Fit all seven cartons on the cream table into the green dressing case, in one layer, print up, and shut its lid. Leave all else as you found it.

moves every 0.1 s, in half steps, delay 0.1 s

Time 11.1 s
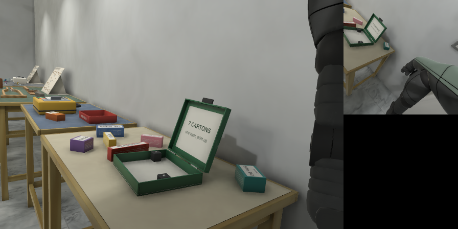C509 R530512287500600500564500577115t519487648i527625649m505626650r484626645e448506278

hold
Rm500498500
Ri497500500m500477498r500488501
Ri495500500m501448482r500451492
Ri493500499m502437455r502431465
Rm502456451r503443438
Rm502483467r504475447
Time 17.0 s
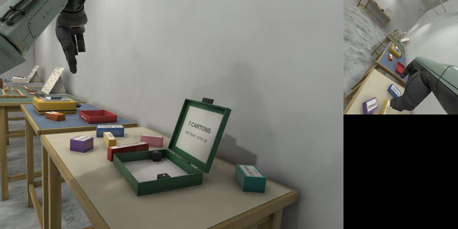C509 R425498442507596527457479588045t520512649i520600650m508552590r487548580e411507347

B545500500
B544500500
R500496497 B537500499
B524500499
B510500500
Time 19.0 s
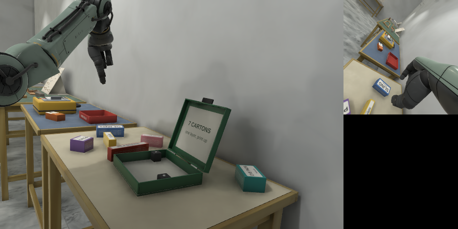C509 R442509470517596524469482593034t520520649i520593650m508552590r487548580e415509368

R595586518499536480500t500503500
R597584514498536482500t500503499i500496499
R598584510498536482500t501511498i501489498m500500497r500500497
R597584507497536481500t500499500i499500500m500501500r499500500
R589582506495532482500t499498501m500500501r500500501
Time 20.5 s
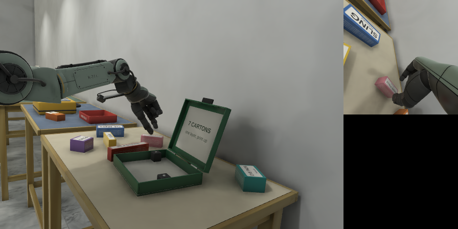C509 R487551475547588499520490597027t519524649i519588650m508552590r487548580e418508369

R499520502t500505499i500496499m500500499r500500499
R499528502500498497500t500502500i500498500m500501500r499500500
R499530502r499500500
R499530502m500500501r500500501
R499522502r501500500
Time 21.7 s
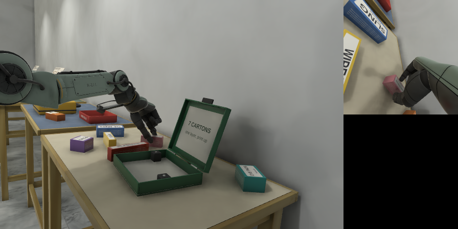C509 R487560475549587500519490598022t519527649i520585650m508552590r487548580e417508369

Rt500504500i500494500
Rt500504500i500495500
Rt500502499i500496499
Rt501508498i502491498m500500497r500500498
Rt501513496i502486496m500499496r500500496
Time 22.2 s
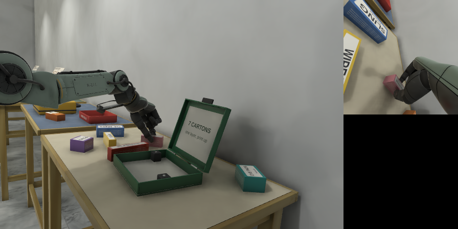C509 R487560475549587500519490598011t519535649i520577651m508552590r487548580e417508369

R500490500t501515496i502486496m500500496
R500474500t501516496i502485496m500500496r500500496
R500460497m500500496r500500497
R500454493502502501500m500500496r500500497
R501458474500506500500m500500496r500500497
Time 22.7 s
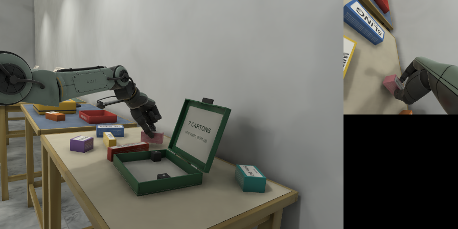C509 R487555475549587500519490598009t519536648i521576650m508552583r487549574e417508369

R502466445500514500500
R504474417500522500500t502515496m500500496r500501497
R506482397499528502500
R506490387497532500500
R504494386498536499500m500501498r499501498
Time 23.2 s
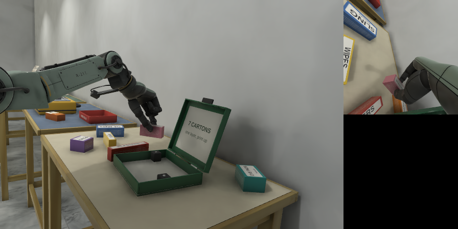C509 R488546458547588493534489593009t519536648i521576650m508552578r487549570e413514358

R507494385498538499500
R508494384497540500500
R511494386497544500500i502485495m500501500r500502499
R516494387497548500500
R521496397497548500500
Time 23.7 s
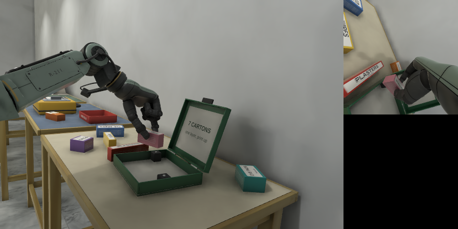C509 R489544426542588478564489576009t519536648i521575650m508554576r486551567e405520343

R524500414498546499500
R522506437498536499500
R516514463496524499500
R509514480496514499500
R505508493498506499500
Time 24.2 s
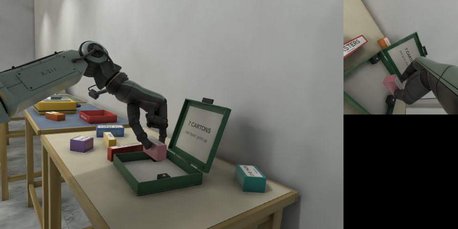C509 R494545404531588464587489549010t520536648i521575650m508554576r486552567e404521339

hold
hold
hold
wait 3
R500504497500502500500
R500512497498504499500
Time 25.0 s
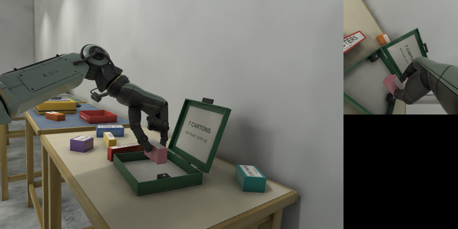C509 R494546404530588463588489547010t520536648i521575650m508554576r486552567e405521339

R500516497498504499500
R500520500
R500524500
R498528499
R500530497
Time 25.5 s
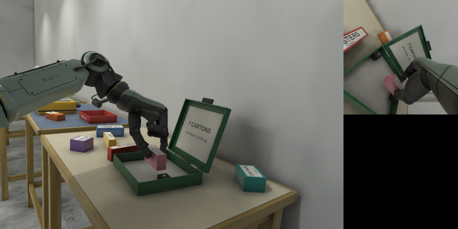C509 R494551403530587461589489545010t520536648i521575650m508554576r486552567e404521339

R502528497
R502524497
R501520498
R500512497
hold
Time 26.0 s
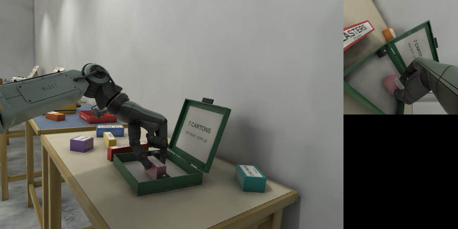C509 R495558402530587461589489545010t520536648i521575650m508554576r486552567e403521338

hold
hold
R500500500502500501500t501511497i502489497
Rt500504499i500496499
R500498500t500499500i500501500
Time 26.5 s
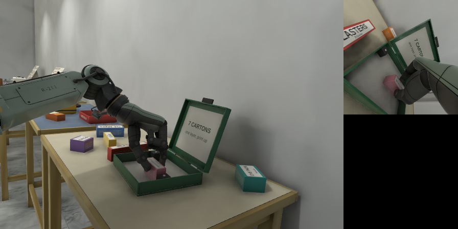C509 R495559402529588462589489545010t519536648i521576650m508554576r486552567e403521337

hold
hold
R500496500t500499500i500501500
R500482500502500501500t500497500i499503500
R502468497t500493500i499507500m500499503r500498504
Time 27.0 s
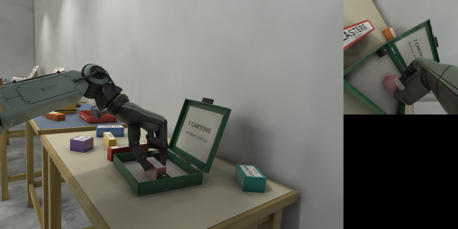C509 R495558402529588462589490545014t519533649i521578650m508554576r486552567e403521337

R517460483508504503500t500491500i499509500m500498505r500498506
R536460466516510509500t500490500i499510500m500499509r500499506
R560472449526514511500t500490500i500510500m500499509r500499507
R580486439532516513500t500489500i500510500m499500507r500499506
R595496442535516512500t500489500i500510500r500499505
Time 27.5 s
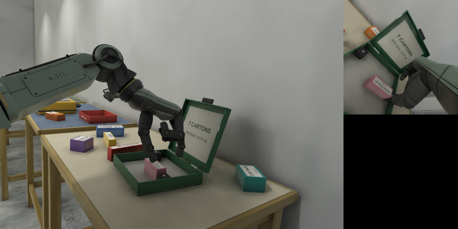C509 R504549394521594474593489536034t519519649i519593650m508552587r486550576e406521337

R606504452539516510500t500492500i500508500m500501502
R613506474544518511500r500499501
R618506495546518510500m500500501
R617502514547516506500
R613498530548516504500
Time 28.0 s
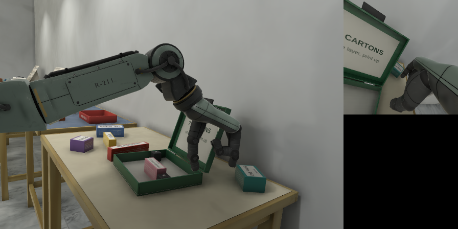C509 R534550388508599512598491516048t519510649i519602650m508553590r486548580e422517337

R601496541545516502500
R587498544539516500500
R564506538530512499500
R539512528521506498500
R519510515511504498500
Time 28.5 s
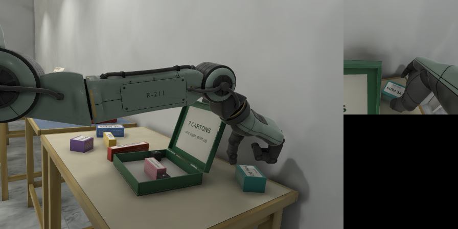C509 R558550399508589544600491501048t519510649i519602650m508552590r486548579e441509340

hold
hold
hold
R499502502
hold
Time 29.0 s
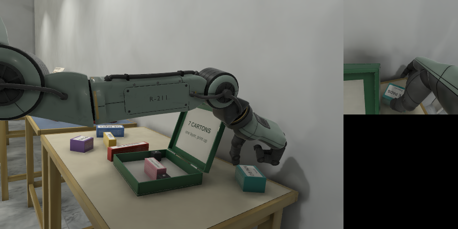C509 R559551400509588547599490499048t519510649i519602650m508552590r486548579e443508340

hold
hold
R496510502t500502500
R495522504
R495530504t501507500i501496500m500500498r500500499
R495532504t500501500i500499500m501500500r501500500
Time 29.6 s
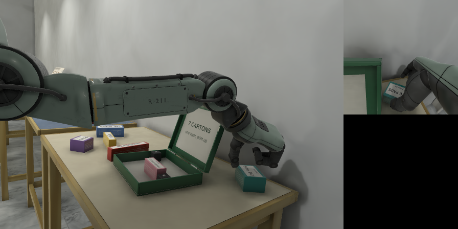C509 R558554401509588547599490499047t519511649i519602650m508552590r486548579e442508341

R496530502t500503500i500498500m501500500
R498524499t500498500i500500499m500500501r500500501
R500512500
R500504500
hold
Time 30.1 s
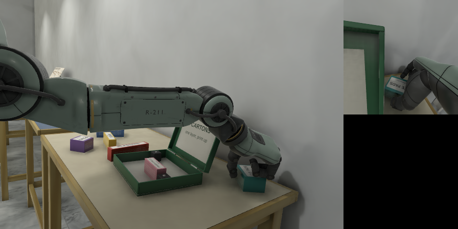C509 R558560401509588547599490499044t520513649i520600650m508552589r487548580e442508341

hold
Rt500502500i500498501
Rt500506500i500494501
Rt500509500i500491500
Rt500510500i500490500
Rt500504500i500496500m500500499r500500499
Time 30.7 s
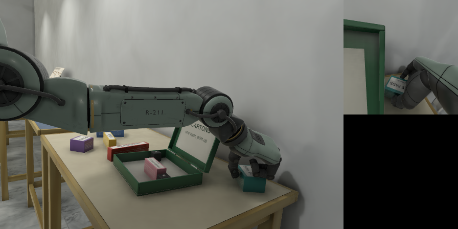C509 R558561401509588547599490499034t520519649i520592650m508552590r487548580e442508341

Rt501508499i501492499m500500497r500500497
Rt501514498i501487498m500500496r500500496
Rt501514498i502486498m500500496r500500496
R500496500t501516497i502484497m500500496r500500496
R498482499t501516497m500500496r500500497
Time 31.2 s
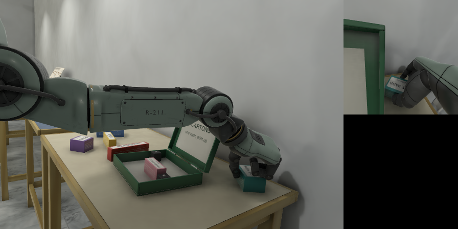C509 R558561401509588547599490499030t520522649i520590650m508553585r487548575e442508341

R496466495500502500500m500500496r500501497
R485450482496514499500m500500496r500501497
R471440468493526500500
R452444457493536500500m500500497r500501497
R433456449494542501500
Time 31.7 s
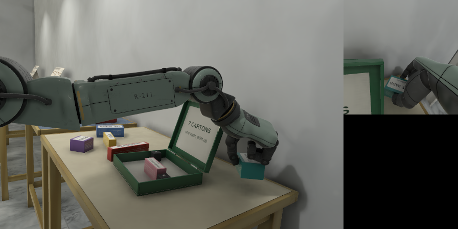C509 R554549396516589542598489486030t520522649i520590650m508553579r487549570e436511340

R417470447496544502500m500501498r500501498
R406478449496546502500
R400488464499548502500m500501499r500502499
R401496484500550500500
R412504511500552500500
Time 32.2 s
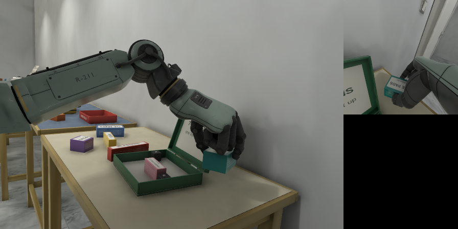C509 R530542383532590531583489446030t520522649i520590650m508554576r487552568e416519336

R423506541503550500500
R438510564503546500500
R454514576502542497500
R469518566501532498500
R481520545500520500500
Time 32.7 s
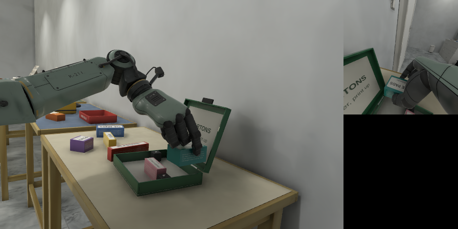C509 R513544396545588516552489415030t520522649i520590650m508554576r487552567e413518345

R493514524
R498506510502502501500
R499500502
hold
hold
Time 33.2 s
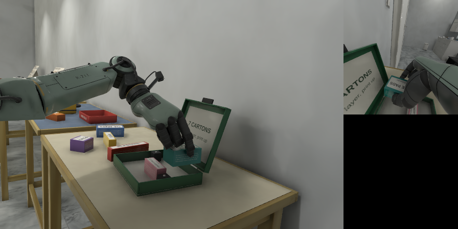C509 R512547400546588514546490412030t520522649i520590650m508554576r487552567e415516351

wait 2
R499506502499500502500
R500512503
R500514503
R499514502
R497514500
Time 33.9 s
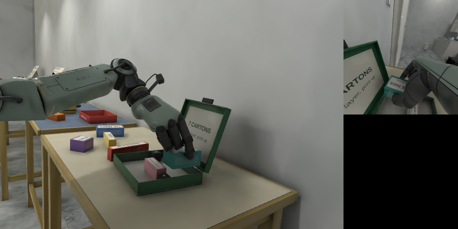C509 R512549400545588513546489412030t520522649i520590650m508554576r487552567e415516351

R497514498
R497516498
R498518499
R501520498
R502522497
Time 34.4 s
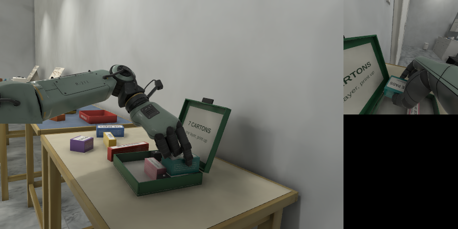C509 R511553400545588513547490412030t520522649i520590650m508554576r487552567e415516350

R503522495
R502518497
R501510498
hold
hold
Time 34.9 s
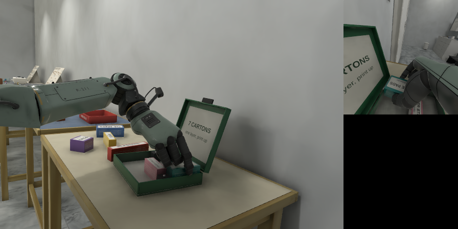C509 R512558400545588514547490412030t520522649i520590650m508554576r487552567e414517350

hold
Rt501508499i501492499
R500500500500500497500t499500500i500499500
Rt500499500i500501500
R497500500499500502500
Rt501500500i500501500
R500496500501500498500t500499500
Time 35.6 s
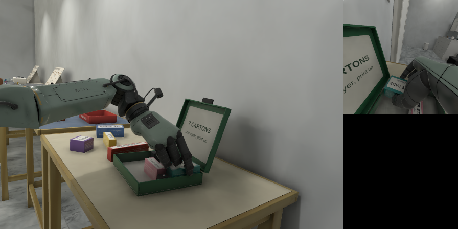C509 R512559399546588513546489412034t519520649i520592650m508554576r487552567e414517350

R500482500t500495500i500504500m500500501r500500501
R498466503i500505500m500499506r500498505
R487460518500498500500t500497500i500503500m500498509r500499506
R474462538498494499500m500499509r500499506
R454472563497492498500m500500506r500499506
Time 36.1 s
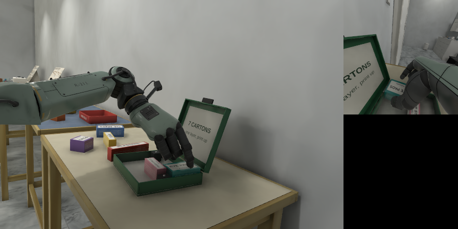C509 R510552401546588514547489412040t519516649i520596650m508553582r487551572e414517350

R435482582494490498500m500500504r500498505
R425490589494488498500t500501500r500498504
R419494588495486497500
R414496584495486497500
R411498579497488498500
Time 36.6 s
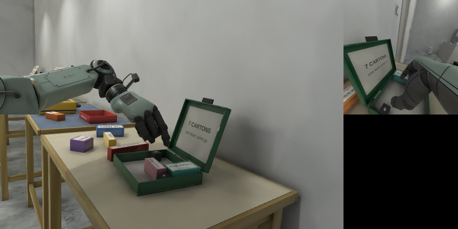C509 R493548422547587515555484418039t519516649i520596650m508552589r487548579e410514359

R416504568497488498500m500500501
R427510556496490499500
R449516538497492500500
R471520521
R487514508
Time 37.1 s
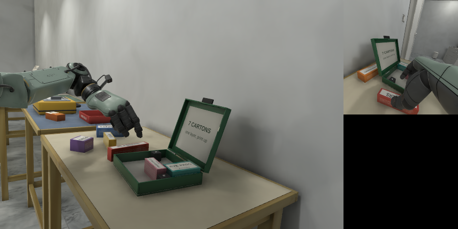C509 R472549439548586515562479425039t519516649i520596650m508552590r487548580e403512367

hold
hold
hold
hold
R501512498500498500500t500503500i500497500
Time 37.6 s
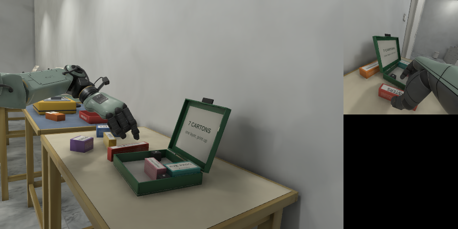C509 R471551440548586516563479425039t519516649i520596650m508552590r487548580e403512368

R501524498t500507500i500495500
R501528498t500505500
R501528498t500504500i500495500
R500528500t500503500i500495500
R498522499t500503500
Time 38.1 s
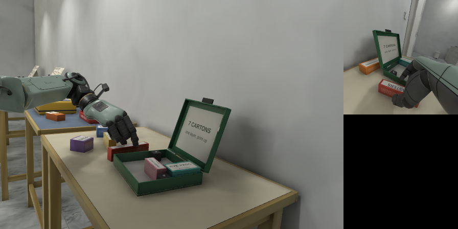C509 R471557440548586516563479426030t519522649i520590650m508552590r487548580e403512367

R498512499t500501500
Rt500506499i500493499m500500498r500500499
Rt500502500i499499500m500501500r500500501
Rt500505499i500495499m500500499r500500499
Rt500499500i500500501m500500501r500500501
Rt500503500i500496500
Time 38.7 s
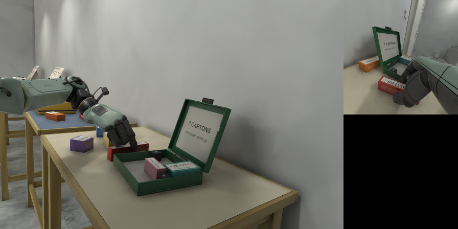C509 R471560440548586516563479426020t520528648i520583650m508552589r487548579e403512367

Rt500505501i501494501
Rt500509501i501494500
Rt500505500i501494500
Rt500505500i500495500
Rt500503499i500495499r500500499
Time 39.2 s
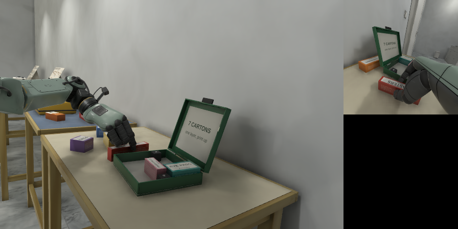C509 R471560440547586516563479426012t520534649i521578651m508552589r487548580e403512367

Rt500509497i501490497m500500497r500500497
R500498500t501515496i502485495m500499496r500500496
R502484501t501516496m500500496r500500496
R502466501t502517496i502486496m500500496r500500496
R504452498500496500500m500500496r500500497
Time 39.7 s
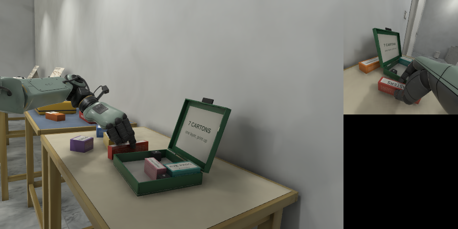C509 R471557440547586517564479426009t519535649i521575650m508552585r487548575e403512367

R508450496500490500500m500500496r500500497
R520460492500480500500m500500496r500501497
R532474489500468500500
R541482483500458500500m500500496r500501497
R547488479501452498500
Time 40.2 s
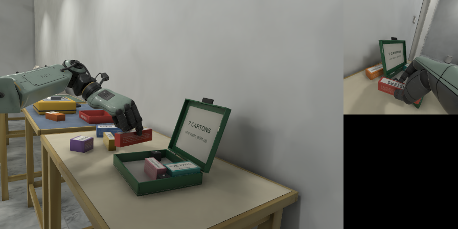C509 R476547439542587525577480439009t519535649i521575650m508552579r487549571e403515359

R549492478501450498500
R549494478501450498500m500502499r500502498
R550496477501448498500
R550496477501448498500
R547494479503452500500
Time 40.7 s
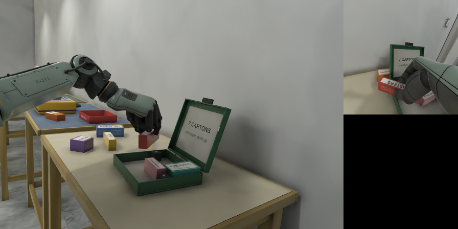C509 R489545433526587541596480482010t519535649i521575650m508554576r487551567e402521340

R542496478503458500500
R541496480503460500500
R538498480501462498500
R538498480501462498500
R538502480503462500500
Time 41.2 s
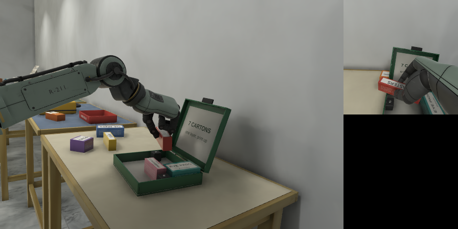C509 R499544428508587549596480521010t519535649i521575650m508554576r487551567e404521334

R538504480503464500500
R531508483500470500500t503516495
R521514490500480500500
R511512495500490500500
hold
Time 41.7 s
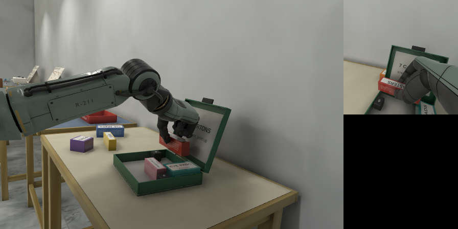C509 R507546424494587550587479545010t519536648i521575650m508554576r487551567e413520335

hold
hold
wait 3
R500504497499502504500
R500510497500502507500
R501514498501502506500
